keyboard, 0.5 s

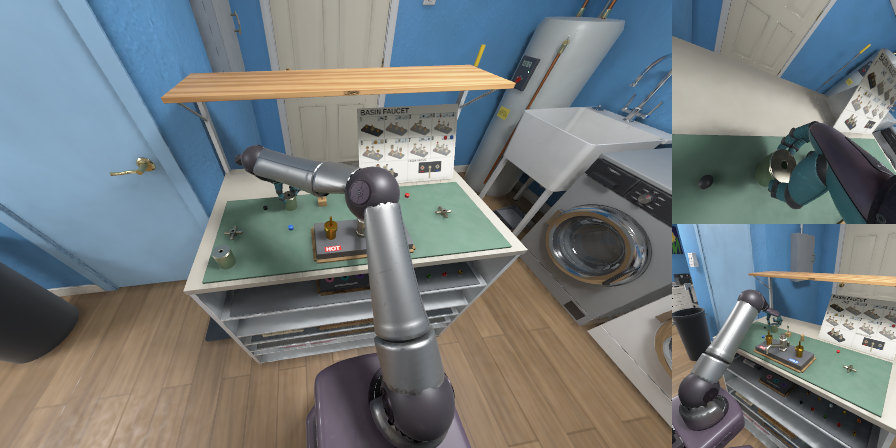R -171 517 642, 0 100 0, 46 0 89, 40, tips 15 19 124, 24 74 125, 5 74 125, -10 40 63, -21 39 56. Base. Head -7 46. Camera 579, 0 72 70, 100 0 0

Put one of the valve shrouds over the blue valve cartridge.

> d38 r61 s15 q2 x14 thumb -4 -24 12 index 1 12 4 middle 1 11 5 ring 0 1 -4 little -1 1 -3
